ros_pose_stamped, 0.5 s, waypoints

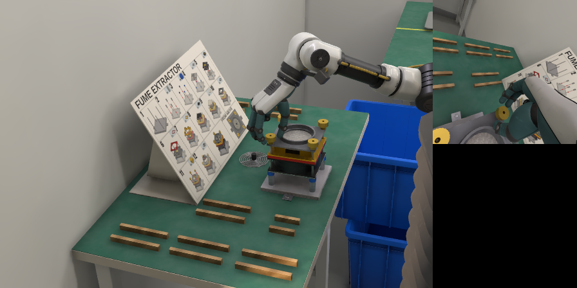R 446 -307 154, 0 -1 -100, 86 50 -1, 32, tips 15 23 125, 23 70 125, 6 71 126, -10 40 66, -21 40 59. Base. Camera 374 991 893, 14 -85 -50, -99 -12 -6
pose: {position: {x: 0.4458, y: -0.3070, z: 0.1543}, orientation: {x: 0.498, y: 0.867, z: -0.005, w: 0.002}}
gripper: {position: 0.0324}
thumb: {thumb_x: 0.0152, thumb_y: 0.0232, thumb_z: 0.1245}
index: {index_x: 0.0234, index_y: 0.0701, index_z: 0.1252}
middle: {middle_x: 0.0059, middle_y: 0.0711, middle_z: 0.1258}
ring: {ring_x: -0.0098, ring_y: 0.0401, ring_z: 0.0657}
little: {little_x: -0.0213, little_y: 0.0396, little_z: 0.0590}
base: {forward: 0.0000, left: 0.0000, turn_left: 0.000}

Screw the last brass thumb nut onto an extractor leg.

pose: {position: {x: 0.4462, y: -0.3083, z: 0.1549}, orientation: {x: 0.033, y: 0.999, z: 0.000, w: 0.000}}
gripper: {position: 0.0327}
thumb: {thumb_x: 0.0144, thumb_y: 0.0234, thumb_z: 0.1245}
index: {index_x: 0.0234, index_y: 0.0693, index_z: 0.1252}
ring: {ring_x: -0.0099, ring_y: 0.0399, ring_z: 0.0656}
little: {little_x: -0.0214, little_y: 0.0386, little_z: 0.0600}
base: {forward: 0.0001, left: 0.0000, turn_left: 0.000}
